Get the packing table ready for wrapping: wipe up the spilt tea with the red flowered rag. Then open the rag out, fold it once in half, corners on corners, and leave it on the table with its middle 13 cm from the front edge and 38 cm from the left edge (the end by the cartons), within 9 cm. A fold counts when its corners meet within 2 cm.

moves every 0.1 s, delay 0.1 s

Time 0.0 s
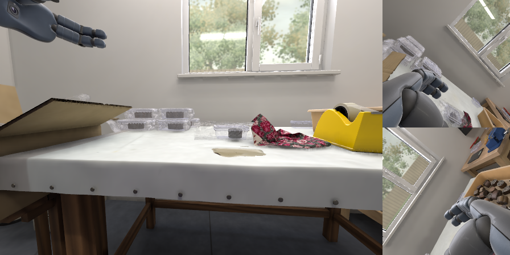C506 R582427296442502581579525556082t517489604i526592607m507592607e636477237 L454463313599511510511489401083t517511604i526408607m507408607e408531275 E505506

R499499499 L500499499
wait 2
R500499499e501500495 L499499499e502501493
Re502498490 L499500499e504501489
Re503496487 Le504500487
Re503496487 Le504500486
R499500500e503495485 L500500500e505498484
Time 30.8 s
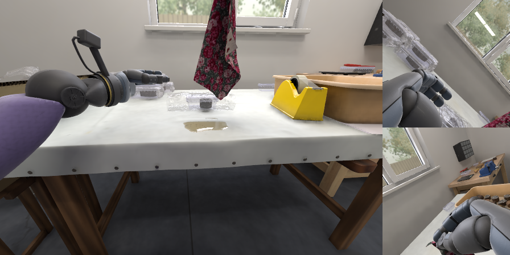C523 R520452356469544584594500535000t518539606i526542608m507542608e571473294 L480505345590498543543500410049t517492606i526428607m507428607e424540244 E495523

R498497501500505500500 L503496499503499493500
R498498500500503500500 L502497499502499496500
L501498499501500498500
hold
hold
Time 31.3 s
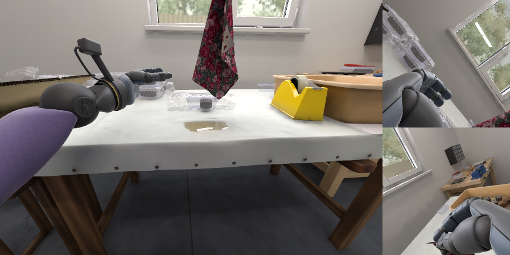C523 R519452357475544586596500528000t518538606i526542608m507542608e568472294 L481503346589488544544500410050t517492606i526427607m507427607e427541243 E495523

hold
hold
L501498499
hold
L501498499
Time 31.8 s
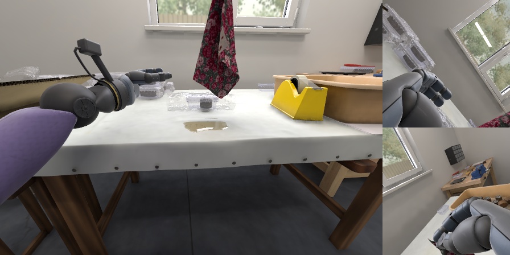C523 R519452357474544586596500529000t518538606i526542608m507542608e568472294 L481503346589488544544500410050t517492606i526427607m507427607e427541243 E495523

L501498499
hold
hold
hold
hold
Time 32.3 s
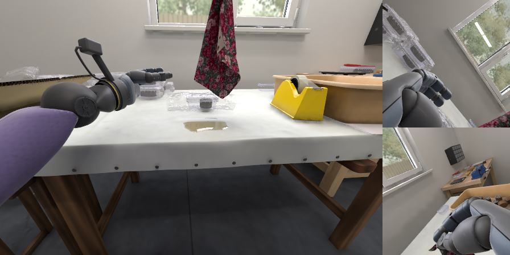C523 R519452357474544586596500529000t517538606i526542608m507542608e568472294 L481503346589488544544500410050t517492606i526427607m507427607e427541243 E495523

hold
hold
hold
hold
hold
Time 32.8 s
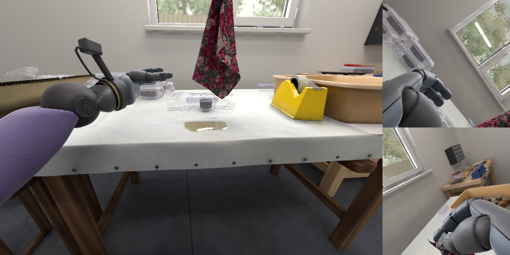C523 R519452357474544586596500529000t517538606i526542608m507542608e568472294 L481503346589488544544500410050t517492606i526427607m507427607e427541243 E495523

hold
hold
hold
hold
hold
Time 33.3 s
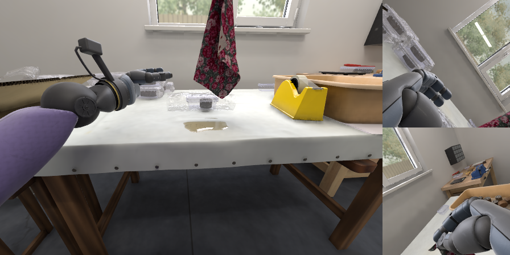C523 R519452357474544586596500529000t517538606i526542608m507542608e568472294 L481503346589488544544500410050t517492606i526427607m507427607e427541243 E495523

hold
hold
hold
hold
hold
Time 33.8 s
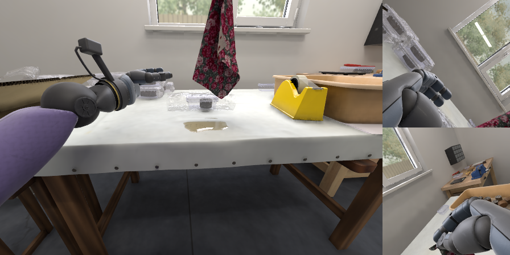C523 R519452357474544586596500529000t517538606i526542608m507542608e568472294 L481503346589488544544500410050t517492606i526427607m507427607e427541243 E495523

hold
hold
hold
hold
hold
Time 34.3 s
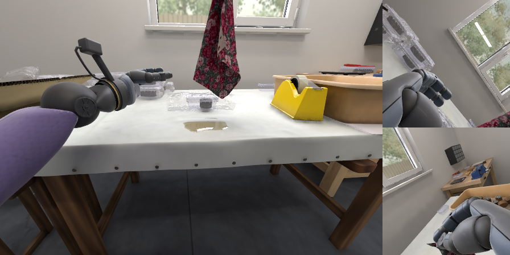C523 R519452357474544586596500529000t517538606i526542608m507542608e568472294 L481503346589488544544500410050t517492606i526427607m507427607e427541243 E495523

hold
hold
hold
hold
hold
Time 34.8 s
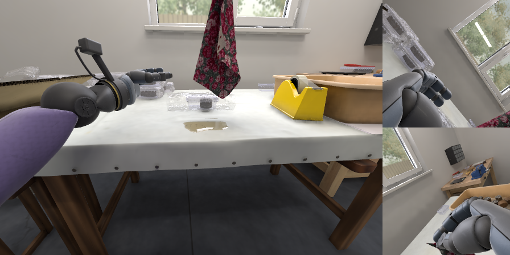C523 R519452357474544586596500529000t518538606i526542608m507542608e568472294 L481503346589488544544500410050t517492606i526427607m507427607e427541243 E495523

hold
hold
hold
hold
hold
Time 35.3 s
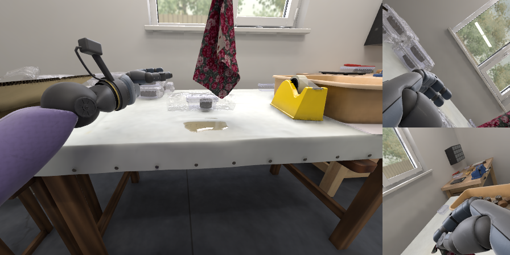C523 R519452357474544586596500529000t517539606i526542608m507542608e568472294 L481503346589488544544500410050t517492606i526427607m507427607e427541243 E495523

hold
hold
hold
hold
hold
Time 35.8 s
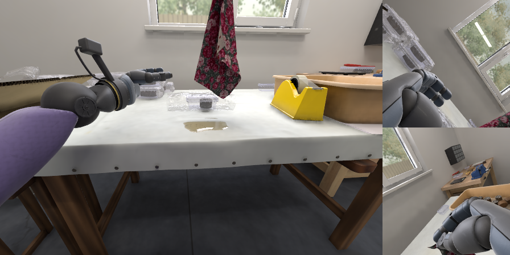C523 R519452357474544586596500529000t517539606i526542608m507542608e568472294 L481503346589488544544500410050t517492606i526427607m507427607e427541243 E495523

hold
hold
hold
hold
hold
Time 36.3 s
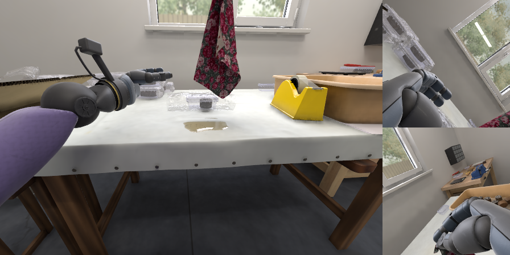C523 R519452357474544586596500529000t518538606i526542608m507542608e568472294 L481503346589488544544500410050t517492606i526427607m507427607e427541243 E495523

hold
hold
hold
L502499500501502500500
L505499502501505500500
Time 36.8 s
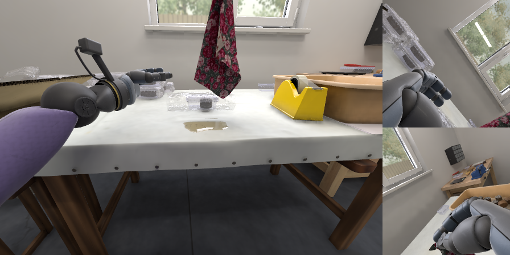C523 R519452357474544586596500529000t518538606i526542608m507542608e568472294 L482503346589488544544500410050t517492606i526427607m507427607e426541243 E495523

L509500505500510500500
L512500506500514500500
L510500506500514500500
L510500505500513500500
L509500505500512500500
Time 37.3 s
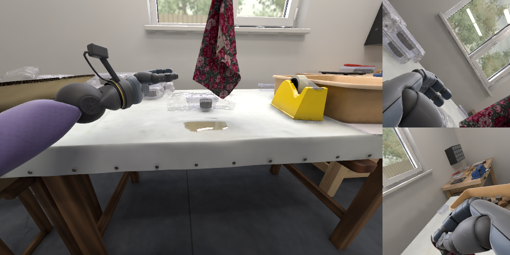C523 R519452357474544586596500529000t517538606i526542608m507542608e568472294 L487504348596487524524500403050t517492606i526427607m507427607e410525256 E495523

L508500505500510500500
L506500505500509501500
L507500504500510501500
L509500504500510501500
L514500503500509501500
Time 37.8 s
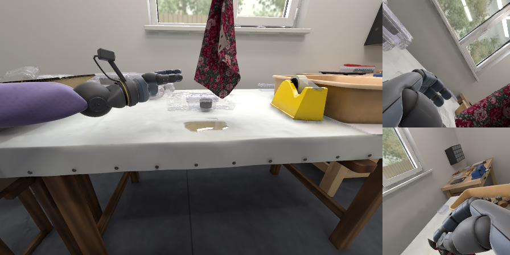C523 R519452356474544586596500529000t517539606i526542608m507542608e568472294 L491505352599487506506500400050t517492606i526427607m507427607e404499271 E495523

L518500501500507501500t500499500i500501500m500501500
L520499499
L520499498500501500500t500497500i500502500
L519499498t500493500i500504499m500502499
L516499498t500499500i500501500m500501500
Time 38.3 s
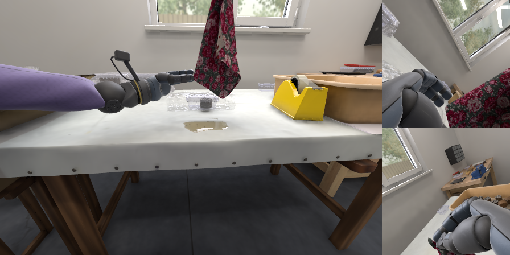C523 R519452356474544586596500529000t518538606i526542608m507542608e568472294 L500505352599488497497500400047t517491606i526428607m507428607e412497275 E495523

L512498498
L507498498
hold
hold
hold
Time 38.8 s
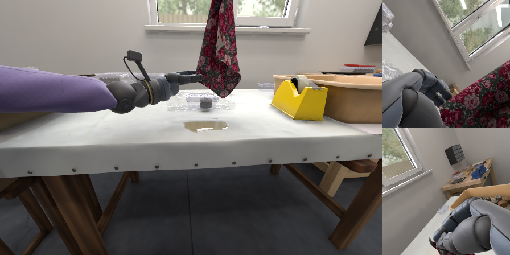C523 R519452356474544586596500529000t518539606i526542608m507542608e568472294 L504505352599488498498500400045t517490606i526429607m507429607e414498276 E495523

hold
hold
hold
hold
hold
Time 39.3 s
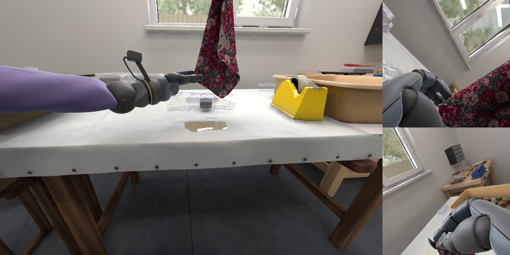C523 R519452356474544586596500529000t518538606i526542608m507542608e568472294 L504505352599488498498500400046t517490606i526429607m507429607e414498276 E495523

hold
hold
hold
hold
hold
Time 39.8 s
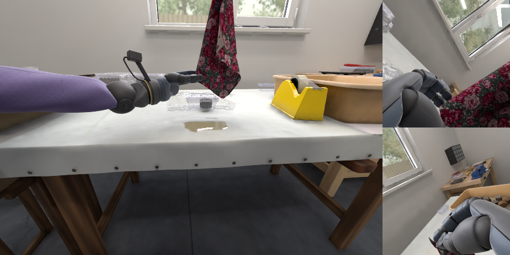C523 R519452356474544586596500529000t518539606i526542608m507542608e568472294 L504505352599488498498500400046t517490606i526429607m507429607e414498276 E495523

hold
hold
hold
hold
hold
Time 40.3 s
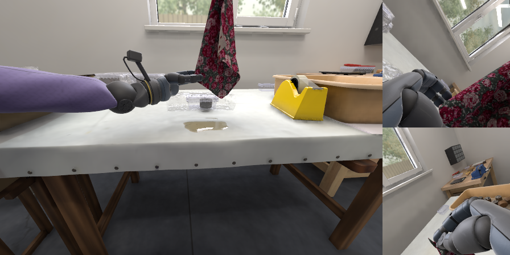C523 R519452356474544586596500529000t518539606i526542607m507542607e568472294 L504505352599488498498500400046t517490606i526429607m507429607e414498276 E495523

hold
hold
Lt500495500i500505500m500505500
hold
Li500505500m500505500
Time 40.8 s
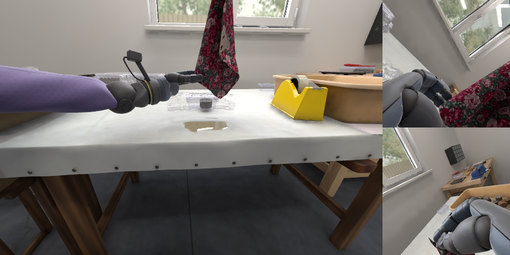C523 R519452356474544586596500529000t518539606i526542607m507542607e568472294 L504505352599488498498500400041t517488606i526431607m507431607e414498276 E495523

Lt500496500i500506500m500506500
Lt500496500i500506500m500506500
Li500506500m500506500
Lt500496500i500506500m500506500
Lt500496500i500506500m500506500
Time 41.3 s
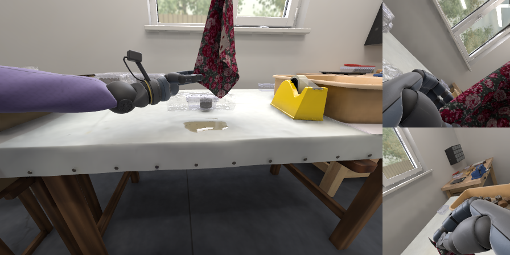C523 R519452356474544586596500529000t518539606i526542607m507542607e568472294 L504505352599488498498500400027t517483606i526440607m507440607e414498276 E495523

Lt500496500i500506500m500506500
Lt500496500i500506500m500506500
Lt500495500i500506500m500506500
Li500506500m500506500
Lt500495500i500506500m500506500
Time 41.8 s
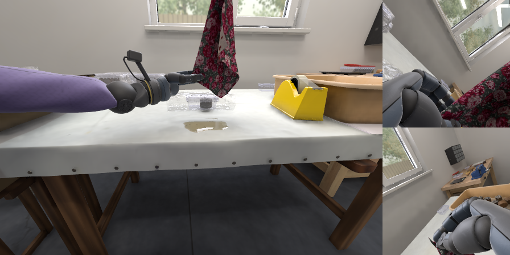C523 R519452356474544586596500529000t518539606i526542607m507542607e568472294 L504505352599488498498500400012t517477606i526449607m507449607e414498276 E495523

Lt500495500i500506500m500506500
Lt500495500i500506500m500506500
Lt500495500i500506500m500506500
Lt500495500
Lt500494500
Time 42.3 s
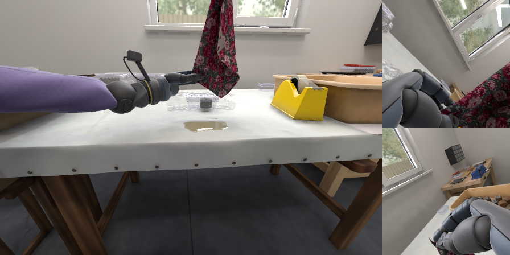C523 R519452356474544586596500529000t518539606i526542607m507542607e568472294 L504505352599488498498500400000t517471606i526458607m507458607e414498276 E495523

Lt500493499i500502499m500502499
Lt500492499
Lt500492498i500505497m500504498
Lt502480492i500514492m500509495
Lt504469484i500521486m500513493
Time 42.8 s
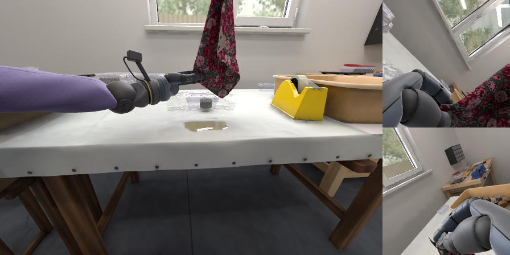C523 R519452356474544586596500529000t518539606i526542607m507542607e568472294 L504505352599488498498500400000t517468607i526457608m507457608e414498276 E495523

Lt505465480i500524483m500515491
hold
hold
L501498498
hold
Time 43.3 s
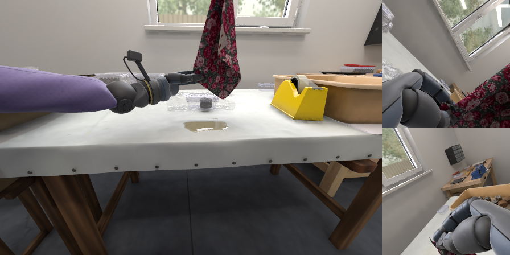C523 R519452356474544586596500529000t518539606i526542607m507542607e568472294 L504505352599488498498500400000t516466606i526458607m507458607e414498276 E495523

hold
hold
hold
hold
L501498498
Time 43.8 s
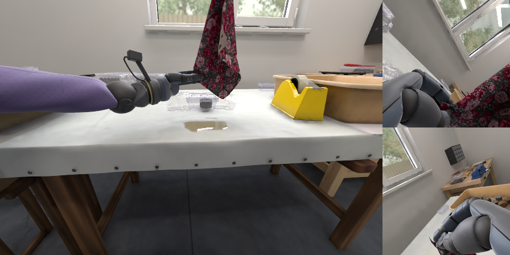C523 R519452356474544586596500529000t518539606i526542607m507542607e568472294 L505505352599488498498500400000t516466606i526458607m507458607e414498276 E495523

hold
hold
hold
hold
hold
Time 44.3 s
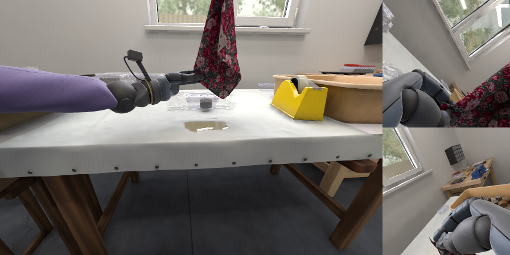C523 R519452356474544586596500529000t518539606i526542607m507542607e568472294 L505505352599488498498500400000t516466606i526458607m507458607e414498276 E495523

L501498499
hold
hold
hold
hold
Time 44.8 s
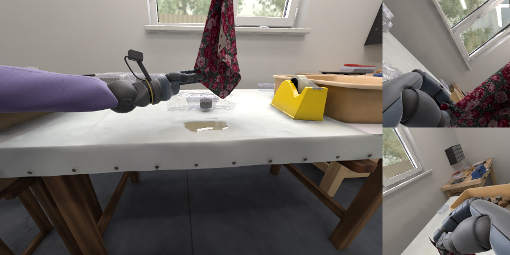C523 R519452356474544586596500529000t518539606i526542607m507542607e568472294 L505505352599488498498500400000t516466606i526458607m507458607e414498276 E495523

hold
hold
hold
hold
hold
